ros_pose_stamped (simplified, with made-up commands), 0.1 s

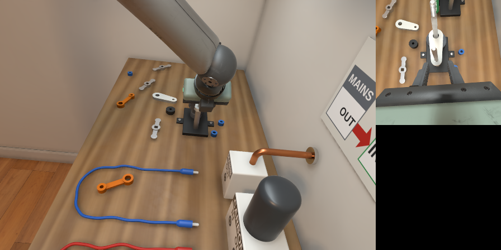R 707 -140 114, 44 36 -82, 67 -74 3, 39. Base. Camera 252 -438 493, 62 45 -64, 66 -75 10
pose: {position: {x: 0.7071, y: -0.1403, z: 0.1137}, orientation: {x: -0.889, y: -0.348, z: -0.282, w: 0.094}}
gripper: {position: 0.0393}
base: {forward: 0.0000, left: 0.0000, turn_left: 0.000}

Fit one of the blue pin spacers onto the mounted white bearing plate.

pose: {position: {x: 0.7103, y: -0.1593, z: 0.1234}, orientation: {x: -0.838, y: -0.487, z: -0.238, w: 0.057}}
base: {forward: -0.0001, left: 0.0000, turn_left: 0.000}
